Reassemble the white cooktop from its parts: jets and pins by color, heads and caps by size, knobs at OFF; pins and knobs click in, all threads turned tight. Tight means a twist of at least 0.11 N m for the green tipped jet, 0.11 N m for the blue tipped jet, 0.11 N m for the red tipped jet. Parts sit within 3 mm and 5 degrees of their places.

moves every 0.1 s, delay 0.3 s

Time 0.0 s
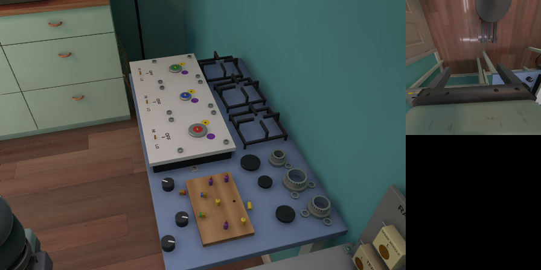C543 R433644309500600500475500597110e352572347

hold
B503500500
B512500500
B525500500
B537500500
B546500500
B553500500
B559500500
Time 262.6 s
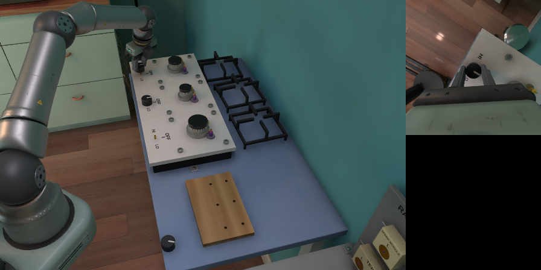C543 R437689546478596519564500576035e405606462

hold
hold
hold
R500505500
R500509500
R501507500
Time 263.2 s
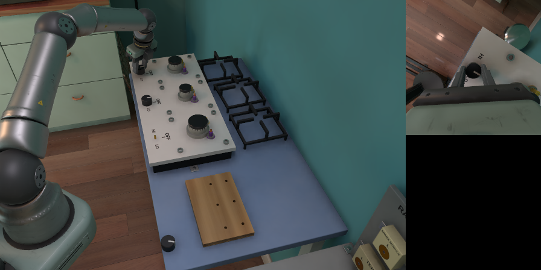C543 R437690546478596519564500577035e405606462

R501502500
hold
hold
R501502500500501500511
hold
hold
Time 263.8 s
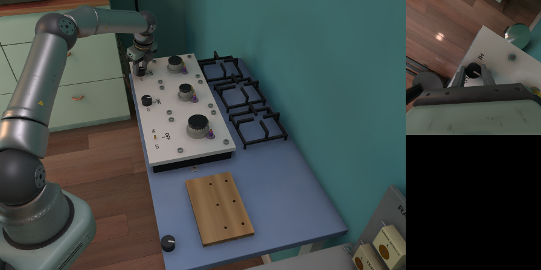C543 R437692546478596519564500577035e405607462

hold
R499496501
R498490502
R497487502
R497487502
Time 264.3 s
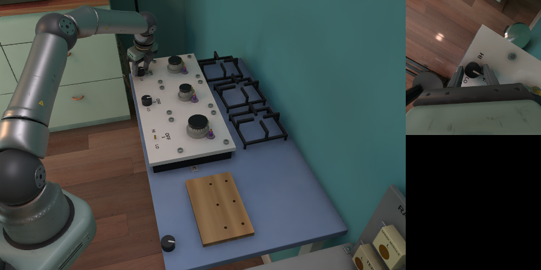C543 R437692546478596519565500576046e405607462

R498491501
hold
hold
R500501500500500500460
R500501500500500500460
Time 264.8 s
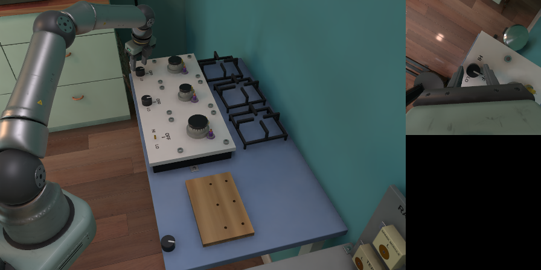C543 R436687547478596519565500576046e404605461

R500500500500500500462
R500500500
hold
R500503500
R500506500
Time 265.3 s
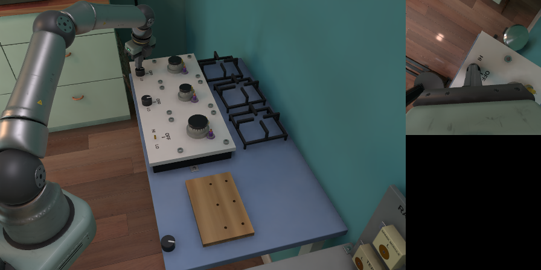C543 R436687547478596519565500576000e404605461

R500505500
hold
hold
R500510500
R500517500
